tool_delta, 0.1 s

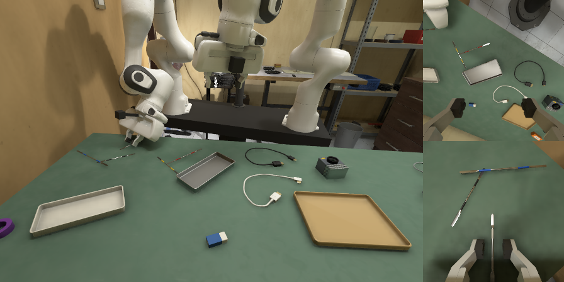R -285 381 664, -42 73 -54, -79 0 61, 26. L 42 144 596, -12 99 5, 90 9 42, 80. Camera 396, 1 49 87, 100 -3 0

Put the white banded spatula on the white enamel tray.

R500500500500500500474 L500500500
